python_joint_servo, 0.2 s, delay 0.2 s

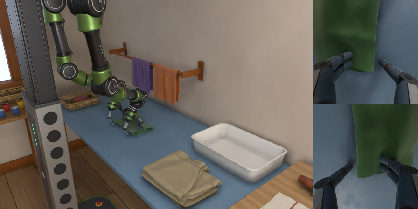R joints -26 3 66 19 -96 20, 368 -32 22, 14 14 -98, 99 0 14, 62, tips 0 -39 145, 12 39 147, -12 40 147. L joints -6 -2 72 9 -101 2, 369 155 22, 14 -14 -98, -99 0 -14, 61, tips 0 39 145, 12 -39 147, -12 -40 147. Torso joints 838. Base. Camera -406 -1345 811, 54 75 -38, 80 -60 -3
right.servo_j([-0.450, 0.053, 1.154, 0.335, -1.673, 0.350])
right.gripper.move(0.062)
right.move_thumb(0.000, -0.039, 0.145)
right.move_index(0.012, 0.039, 0.147)
right.move_middle(-0.012, 0.040, 0.147)
left.servo_j([-0.106, -0.042, 1.261, 0.165, -1.766, 0.030])
left.gripper.move(0.061)
left.move_thumb(0.000, 0.039, 0.145)
left.move_index(0.012, -0.039, 0.147)
left.move_middle(-0.012, -0.040, 0.147)
torso.move(0.838)
base.move(0.000, 0.000, 0.000)

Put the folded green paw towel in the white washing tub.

right.servo_j([-0.455, 0.048, 1.151, 0.320, -1.632, 0.348])
right.gripper.move(0.016)
right.move_thumb(0.000, -0.021, 0.142)
right.move_index(0.012, 0.023, 0.145)
right.move_middle(-0.012, 0.024, 0.145)
left.servo_j([-0.106, -0.044, 1.254, 0.161, -1.724, 0.024])
left.gripper.move(0.016)
left.move_thumb(0.000, 0.021, 0.142)
left.move_index(0.012, -0.023, 0.145)
left.move_middle(-0.012, -0.024, 0.145)
torso.move(0.837)
